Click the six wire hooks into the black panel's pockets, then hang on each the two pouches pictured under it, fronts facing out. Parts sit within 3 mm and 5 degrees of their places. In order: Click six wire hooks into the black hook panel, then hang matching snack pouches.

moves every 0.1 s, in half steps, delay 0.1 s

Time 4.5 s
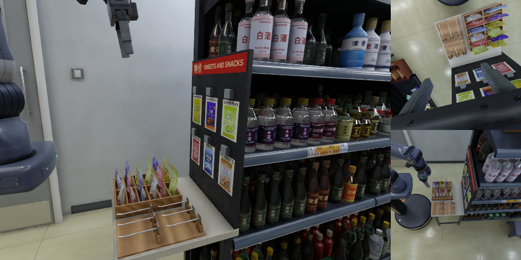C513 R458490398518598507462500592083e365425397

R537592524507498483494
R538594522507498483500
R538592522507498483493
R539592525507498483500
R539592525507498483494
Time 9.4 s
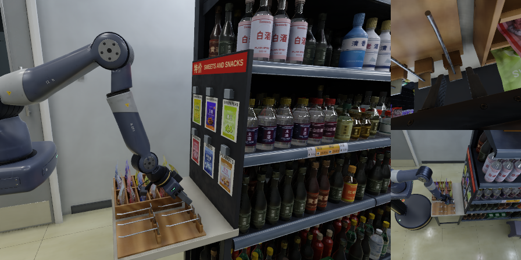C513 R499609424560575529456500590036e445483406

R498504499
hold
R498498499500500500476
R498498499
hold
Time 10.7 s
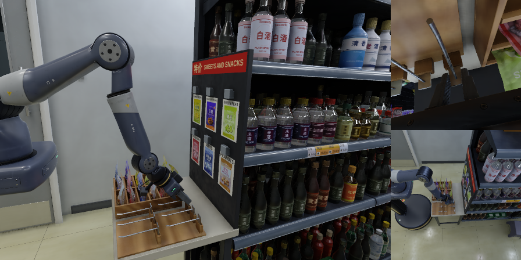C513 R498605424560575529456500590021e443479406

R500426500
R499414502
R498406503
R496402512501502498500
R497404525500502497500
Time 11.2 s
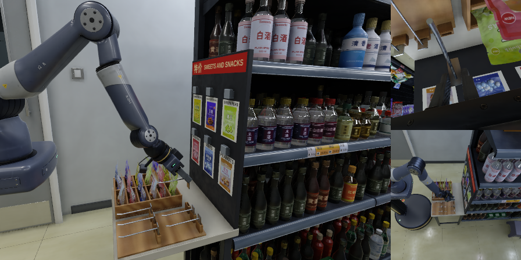C513 R498581425561574529457500590021e431460406

R495412543497502498500
R493420556497504498500
R489432568
R488440577
R488446580500500500500
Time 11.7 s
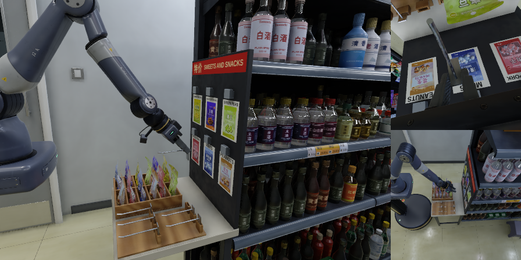C513 R496561441562574526459503591021e416446414

R489446582
R485444587500500503500
R485444592500498503500
R489446592501496506500
R494450589503496507500
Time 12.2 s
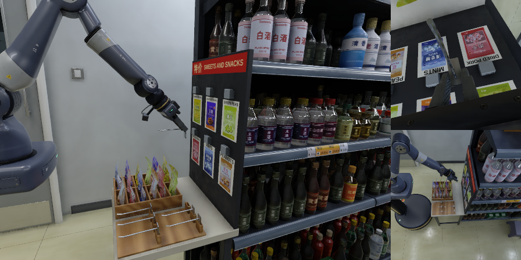C513 R493548463561575526459503591021e407442421

R510458580504496505500
R527470566
R534484548502498501500
R529492528
R516494511
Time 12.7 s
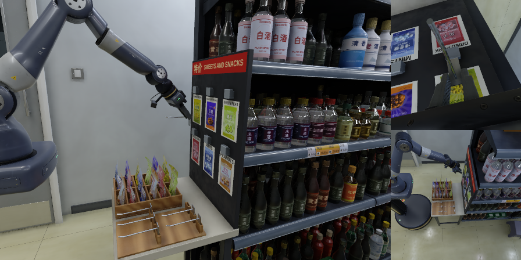C513 R498540482558577528456500590021e407444428

R503496502
hold
R500498497
R501498498
R512504501
R522512500
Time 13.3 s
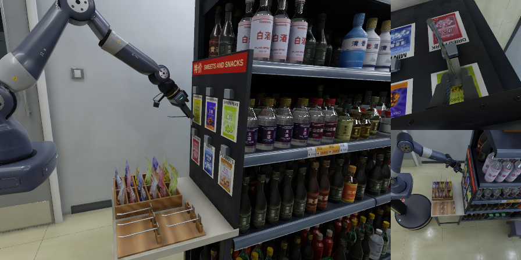C513 R500539483558577528456500590021e409446429

R517518500499500502500
R507516497
R500518497
R500520497
R498528499
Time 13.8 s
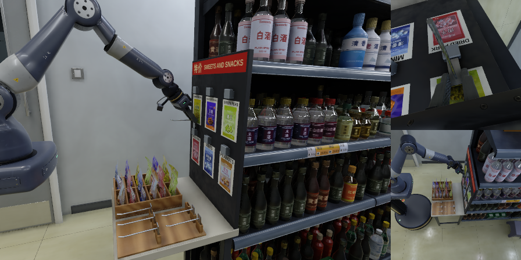C513 R503544483557577528456500590021e412449431

R497534498
R498536499
R500532497
R498532496
R497528498
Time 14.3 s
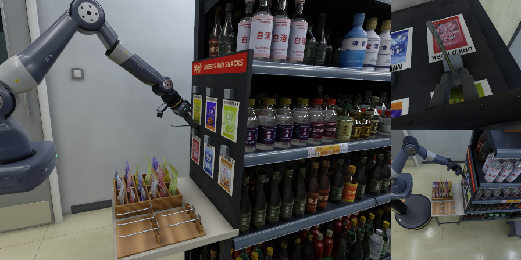C513 R503550483559575529456500590021e414452432

R497518498
R497508498
R497498498
R498490499
R498488499
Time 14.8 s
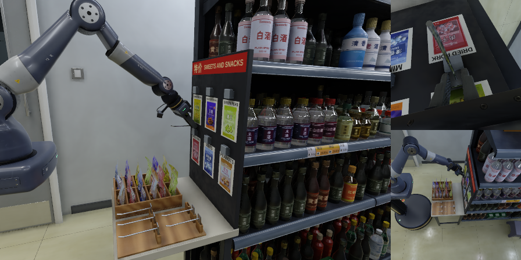C513 R503550483558577528456500590021e414452432

hold
hold
R498488499501500498513
hold
hold
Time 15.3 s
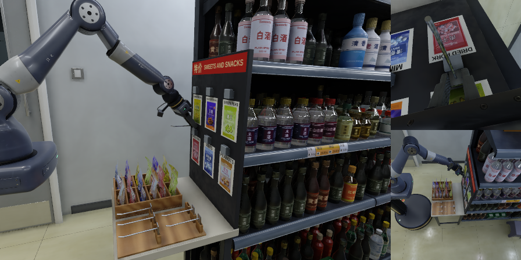C513 R504549484557577528456500590031e414451432

hold
R492494494
R479482488
R478478490
R487488494
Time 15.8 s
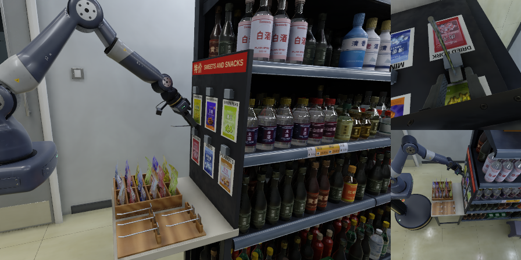C513 R501546482557577528456500590034e411448430

hold
hold
R498498499
R487496494
R466496486
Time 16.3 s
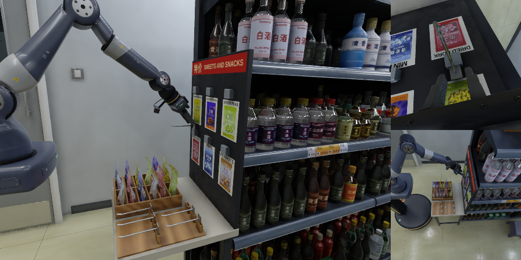C513 R499546482557577528456500590034e410447430

R440494475
R420492468
R410492464
R412496463
R431504456
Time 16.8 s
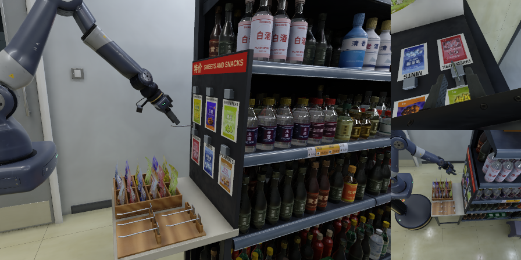C513 R481544474557577528456500590034e400439425

R460514450500500503500
R489528436
R515542423502500501500
R528550415501502498500
R532548415501504498500
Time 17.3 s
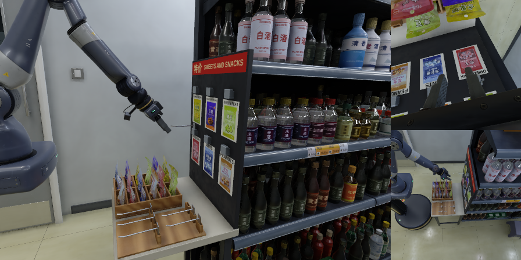C513 R477553455557577529456499590034e401438418

R534546414500504497500
R532546412500504497500
R532546412500504497500
R532544415500504497500
R532546415500506497500
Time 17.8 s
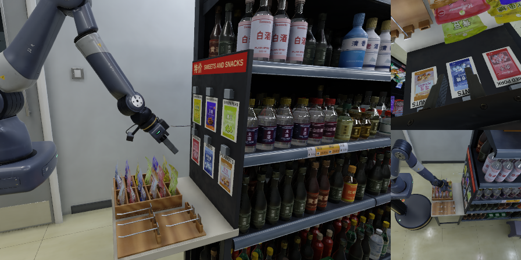C513 R485565434559576527459499591034e413444411

R532546415500506497500
R532548420500504497500
R531554424500502497500
R528564439500502497500
R525572461
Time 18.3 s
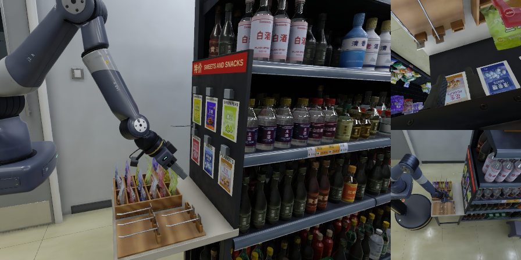C513 R496582412562574525462500593034e431459398

R524576480500502500500
R521574495
R513562502
R508546506
R505528503
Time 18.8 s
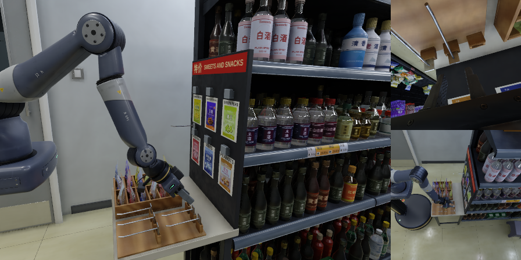C513 R501599410562575525463500593034e440473396

hold
hold
hold
hold
R508516503
R515534506
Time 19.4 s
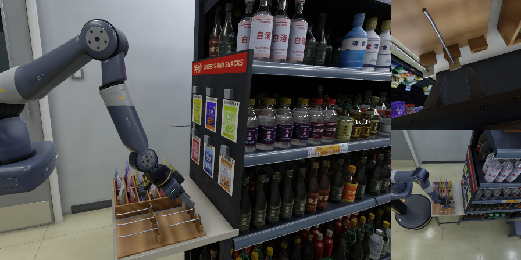C513 R501602410562574525463500593034e443478397

R511538505
R503530502
R500516500
R500504500
hold
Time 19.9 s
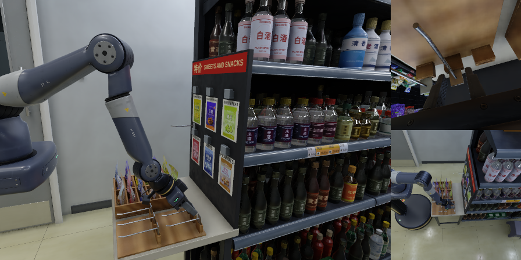C513 R504610411562575525463500593034e446484398

R498498499500500500478
hold
hold
hold
hold
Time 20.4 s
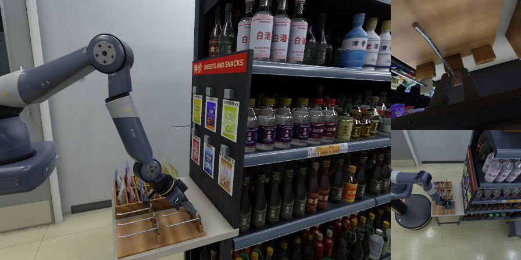C513 R504610411562575525463500593021e446484398

hold
R497476500
R498454499
R498436499
R500426500
R499414502
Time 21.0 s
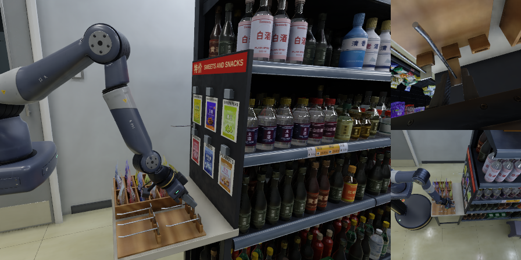C513 R504599411562575525463500593021e440473398

R499404502500500497500
R500400510496504495500
R502400518495506494500
R504406529492508494500
R504410539491510496500
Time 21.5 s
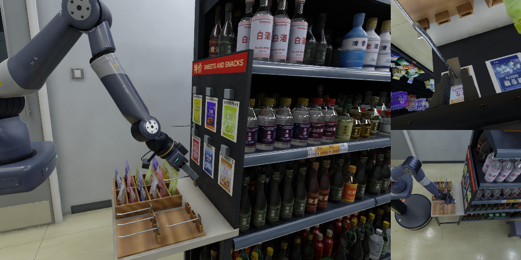C513 R504573414565573520466504594021e426454402

R504418554493508500500
R502426563495504504500
R505428567498500506500
R503430568501496506500
R507438571507490507500
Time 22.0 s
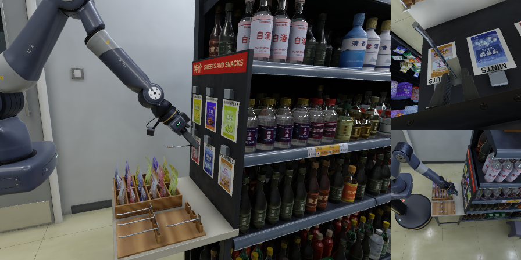C513 R505552430565575513471509595021e413443411

R512440574513488509500
R525454566510490507500
R536466557506492502500
R536484540
R528492527503500500500
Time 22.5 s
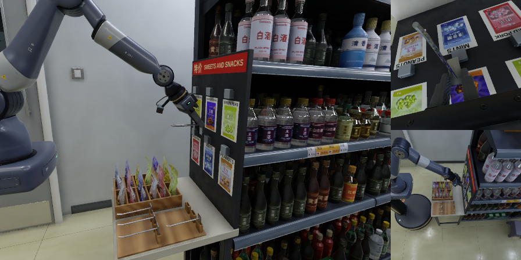C513 R512540447559577523463501593021e413444414

R515496513
hold
hold
hold
hold
R504506501
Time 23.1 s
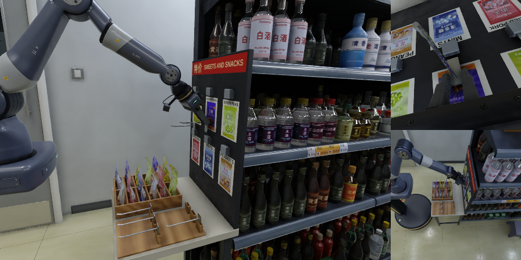C513 R515539450559577524463500593021e414445415

R509516501500502500500
R506520502
R500518500
R497518498
R497522498
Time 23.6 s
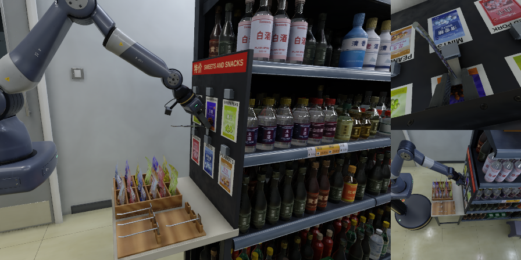C513 R516543451560577523464500593021e417448416

R498526499
R498530499
R498532499
R497530498
R497530498
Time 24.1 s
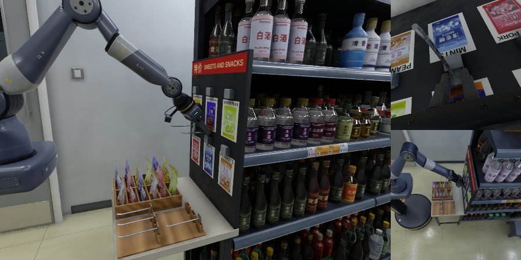C513 R516550451560576523464500593021e420450417

hold
R497518498
R497508498
R497498498
R497490498
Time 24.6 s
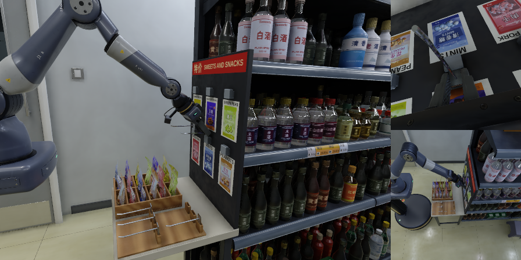C513 R516550451561576523464500593021e420450417

R497488498
hold
hold
R498488499500500500513
hold
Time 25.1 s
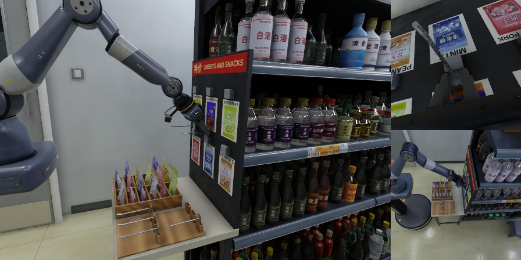C513 R516550451559577523464500593022e420450417

R497490498
R497504498500500500500
R492496494
R480482491
R477478491
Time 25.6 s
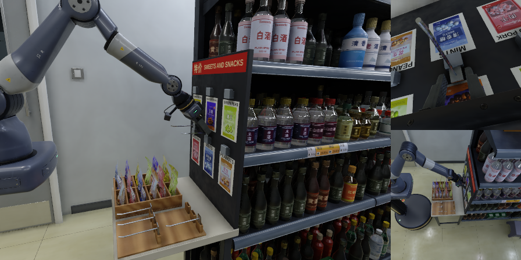C513 R515547450560577523464500593034e417448416

R486488495
hold
hold
R477496491
R454494482
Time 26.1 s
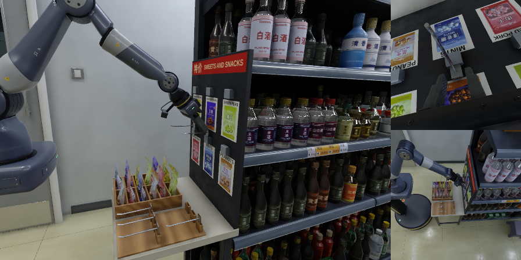C513 R511546449559577523464500593034e415446416

R432492472
R420494468
R414494466
R418496464
R439508458496504499500
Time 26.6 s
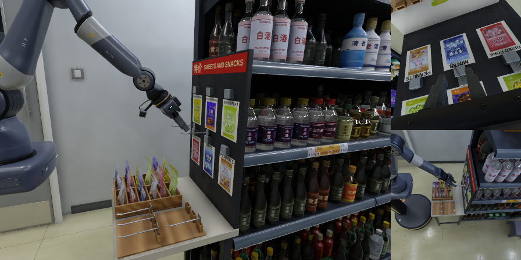C513 R490544440560577523464500593034e401436410

R464522450493506500500
R495538441491506499500
R515548433491508499500
R517542444494506498500
R512528462498504496500
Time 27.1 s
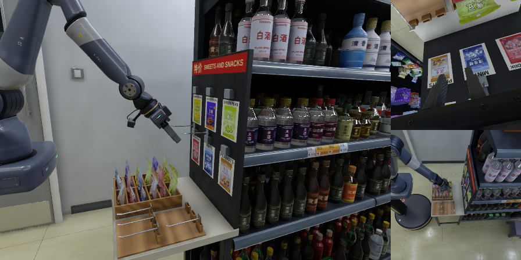C513 R489553426562577514470508595034e406438408

R508520471
R507520473501500496500
R508518474
R508518474502498497500
R512522469502498497500
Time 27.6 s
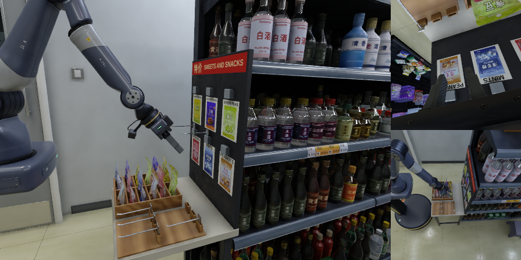C513 R491558420565575513471509595034e411441406

R515530461505496496500
R518538454508494499500
R520548443509492501500
R523558436508492503500
R524566434505494503500
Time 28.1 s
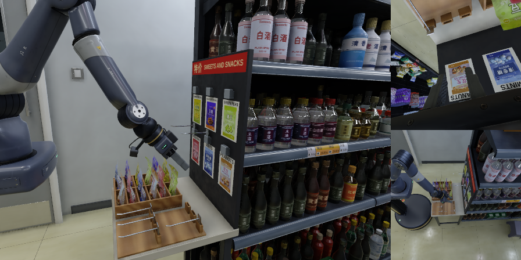C513 R497571406564574522465502594034e424451395

R526574442503496502500
R526580460
R523584477
R519580494
R516568501
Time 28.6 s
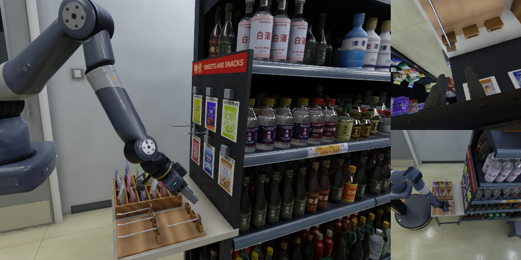C513 R504593397562574525463500593034e438471387

R512552504
R505532503
R500512503
hold
R498498499
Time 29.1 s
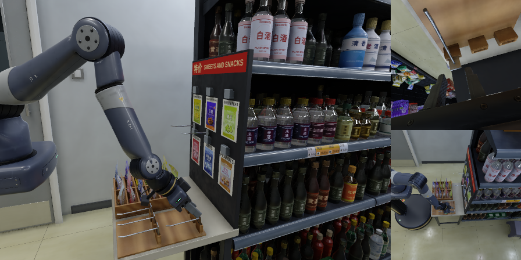C513 R506601397562574525463500593034e442478387

hold
R502506501
R511522505
R514534508499498502500
R509536504
R503526502500500500500
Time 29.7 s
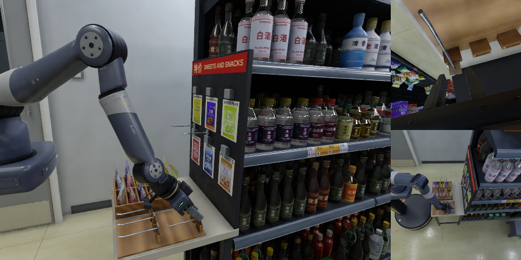C513 R509607398561575525463500593034e445484388

R500512500
hold
hold
R497498500500500500478
hold
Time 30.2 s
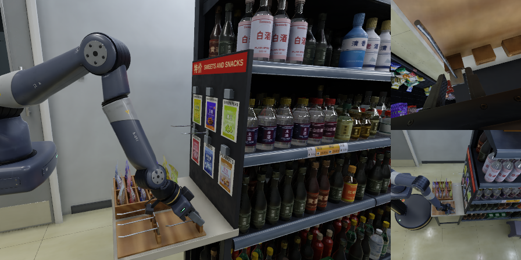C513 R509610399562575525463500593034e446486388

hold
hold
hold
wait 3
R498478499
R498456499
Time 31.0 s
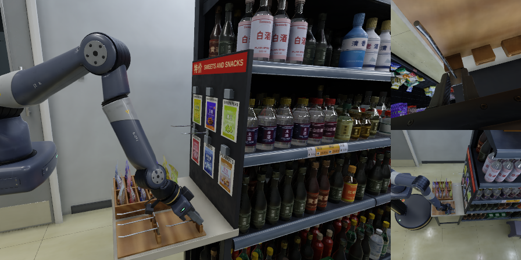C513 R509609399561575525463500593021e445484388

R500438500
R500430500
R501416506500502497500
R505406511
R511406515496506492500
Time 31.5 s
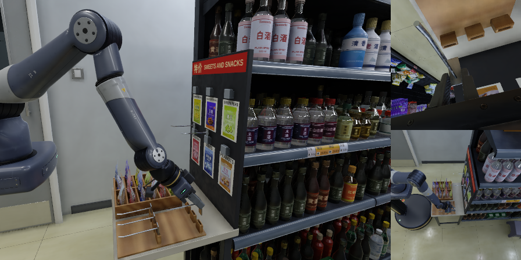C513 R509590399563574524464501593021e437468390

R515410518491510489500
R515422518487514491500
R513428516485514497500
R510428517486512502500
R510428517488510504500
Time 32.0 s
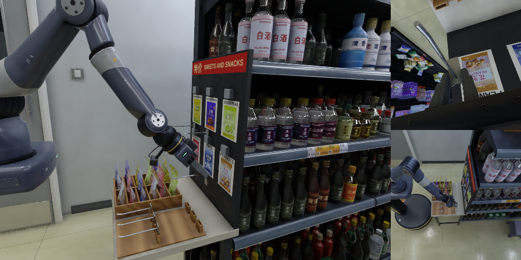C513 R513568404569572509474512596021e426453399

R507450507491506506500
R503474502497502508500
R500486507501498508500e496494499
R501486508503496510500e487500498
R498480510502496511500
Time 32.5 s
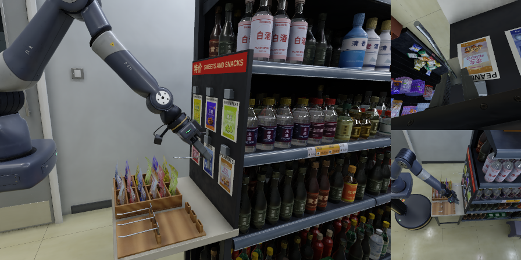C513 R514560406564576502477517596021e422450401

R500470510506492509500
R502472511513488509500
R510450521518486505500
R518432530519484497500
R531432532516488494500
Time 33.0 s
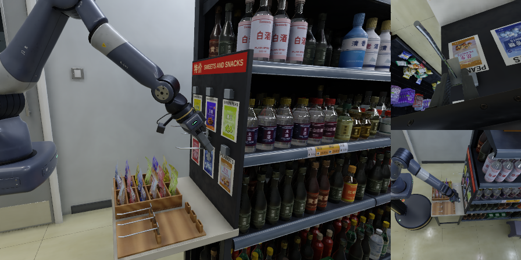C513 R516551410558580514468506595021e419447400

R547446530
R548468526503498500500
R539486518
R523494509
hold
